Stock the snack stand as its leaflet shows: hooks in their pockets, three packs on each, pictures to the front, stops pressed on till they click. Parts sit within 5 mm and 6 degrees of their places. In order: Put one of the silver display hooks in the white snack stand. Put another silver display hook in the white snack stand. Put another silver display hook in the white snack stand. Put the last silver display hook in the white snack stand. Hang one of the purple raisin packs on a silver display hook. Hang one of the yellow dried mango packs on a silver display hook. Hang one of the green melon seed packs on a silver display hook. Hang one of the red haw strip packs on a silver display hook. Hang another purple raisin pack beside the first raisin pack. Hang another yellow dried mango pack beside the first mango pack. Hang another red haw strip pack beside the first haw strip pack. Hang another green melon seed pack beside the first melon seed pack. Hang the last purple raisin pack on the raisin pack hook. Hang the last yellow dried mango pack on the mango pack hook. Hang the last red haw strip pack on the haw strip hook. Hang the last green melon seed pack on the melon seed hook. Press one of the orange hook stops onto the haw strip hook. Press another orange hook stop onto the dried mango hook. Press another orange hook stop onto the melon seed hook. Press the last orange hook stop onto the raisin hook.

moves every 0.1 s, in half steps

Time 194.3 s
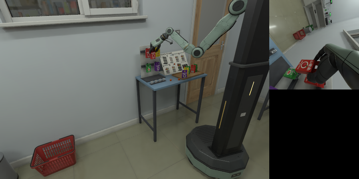C525 R545564629475579556409501458034t520520649i519592650m508554576r486552567e643562570

R494498516
R499498504500500502500
hold
hold
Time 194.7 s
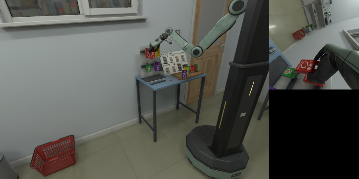C525 R544564631475579556409500459034t520520649i519592650m508554576r486552567e643561571

hold
R495500512
R490500523500498500500
R487498528500496500500
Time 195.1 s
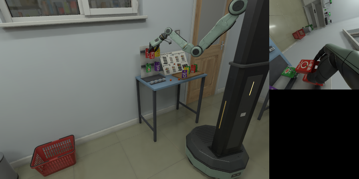C525 R543564634474579556409501458034t520520649i519592650m508554576r486552567e642560573

R487498530498496500500
R486500533
R484498535
R484498535
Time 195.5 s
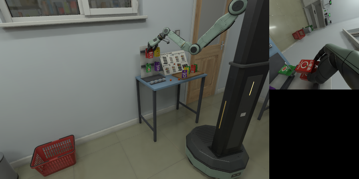C525 R540564641474579555410500456034t520520649i519592650m508554576r486552567e639556578

R485500537
R489504530
R492508518
Rt499511498
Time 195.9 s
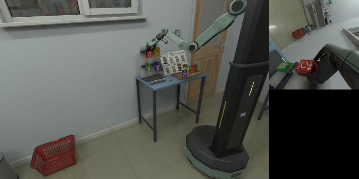C525 R537565647474579555410500456034t520520649i519592650m508554576r486552567e637552582

R500500500
hold
hold
Rt501508499i501492499
R500498500t500503500i500497500
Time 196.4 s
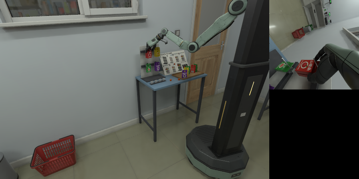C525 R537565647473579555410500456034t518520648i519592650m508554576r486552567e637552582

Rt500499500i500501500
hold
Rt500499500i500501500
Rt500499500i500501500
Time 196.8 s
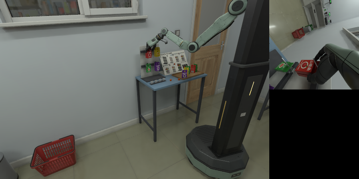C525 R537565647473579555410500456037t518518649i519594650m508554576r486552567e637552582

Rt500497500i500503500
Rt500493500i500506500m500499504r500498504
Rt501491500i500509500m500498508r500497507
Rt501492500i500508500m500498509r500497509
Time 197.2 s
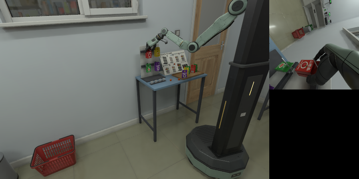C525 R537565647473579555410500456047t519511649i519601650m508553581r487549572e637552582

Rm500499509r500498508
R501496498t500504500i500500499m500500507r500499506
R507480486t500509500i500495499
R514462474t500512500i500491500
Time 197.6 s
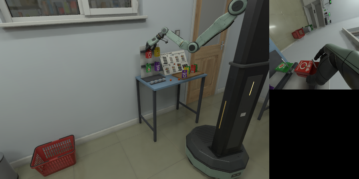C525 R538562645473579555410500456043t519514649i519601650m508552589r487548579e637552581

R524446465499506502500t500512500i500490500
R538442463497514505500t500510500i500489500
R561462472495528512500t500509500i500489500
R582486483490544519500t501509500i501489500
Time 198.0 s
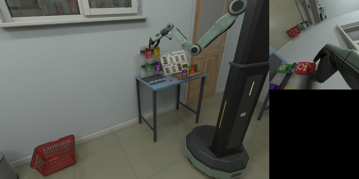C525 R549552638476579557405492471024t519527649i519588650m508552590r487548579e641558577

R595520492489552521500t500509500i501489500
R598548502489556519500t500509500i501489500
R600562509487560520500t500500499i500498500
R601566515486562518500t501504499i501495499m500500498r500501498
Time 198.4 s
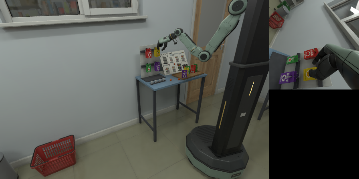C525 R571562639488582556404475516012t519534648i520578650m508552590r487548579e658571563

R604562525486562516500t501500500i500499500m499500500r500500501
R605554537486562516500t500502501i500496501r500500501
R602546544486562516500t500502501i500498501m500500501
R603544546486562516500t500501500i500499500
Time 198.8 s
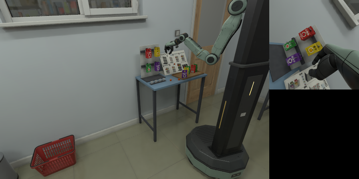C525 R594574647501588548426468560008t520536649i521575651m508552589r487548580e670577554

R604542550488562516500t500502500i500499500
R606538549487562514500t500502500i500499500
R607536547485562514500
R607536545488564516500
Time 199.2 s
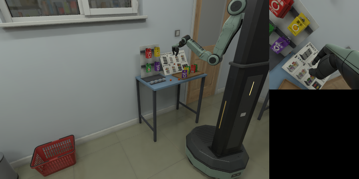C525 R618582657509593535466470589006t520538649i521574650m508552590r487548580e675578553

R607536545488564516500
R609536544487562514500
R609536544487562514500
R608536542488564516500
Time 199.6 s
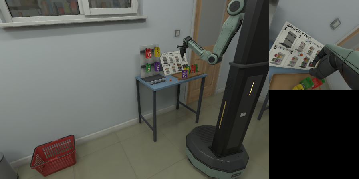C525 R641591665509597520514478597006t520538649i521574650m508552590r487548580e677578557

R605540539487562514500
R598544537489558513500
R582552528492548510500
R563558521493536506500
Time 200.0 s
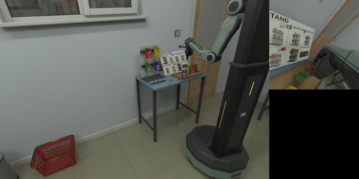C525 R661601672505599509552489585006t520538649i521574650m508552590r487548580e678576564

R538562511495522503500
R514560505
R502550500
R500538500
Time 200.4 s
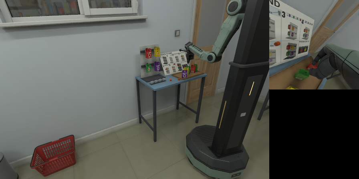C525 R664613673505600507558492581006t520538649i521574650m508552590r487548580e679576564

R500524500
hold
hold
R498520499
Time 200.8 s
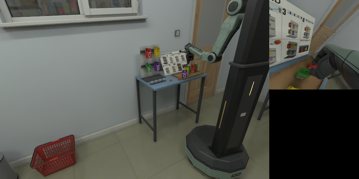C525 R664616673505600508558491581006t520538649i521574650m508552590r487548580e679576563

R496540499
R498542499
R500532500
R500518500
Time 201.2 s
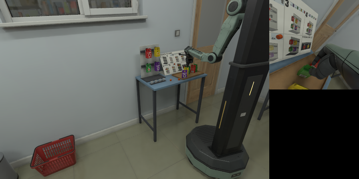C525 R663624673505600507558491581006t520538649i521574650m508552590r487548580e679577562

hold
hold
R500500498502500501500t499502500i500497500
R501502498t500505500i501494500
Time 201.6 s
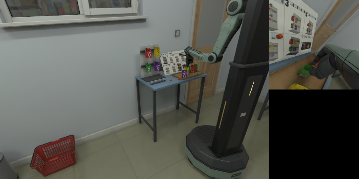C525 R663624672504600508558491581004t520539649i521572651m508552590r487548580e680577562

R502502500t500505500i501494500
Rt500506500i501494500
Rt500505500i501494500
Rt499505500i500494500
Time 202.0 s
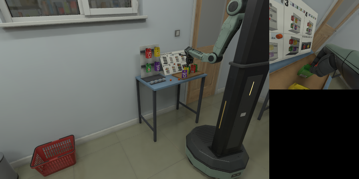C525 R663625673504600508558491581000t520546649i522565651m508552590r487548580e680577561

Rt499505499
Rt500503499i500496499r500500499
Rt501507497i501492497m500500497r500500497
Rt501507497i501490497m500499496r500500496
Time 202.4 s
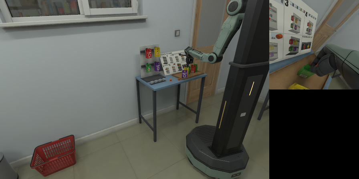C525 R663625673504600508558491581000t519547649i522563650m508552588r487548578e680577561

R500496500t501508497i502491497
R500478500m500500496r500500496
R496458501500498500500t501509498m500500496
R480446503498486500500m500500496r500500497
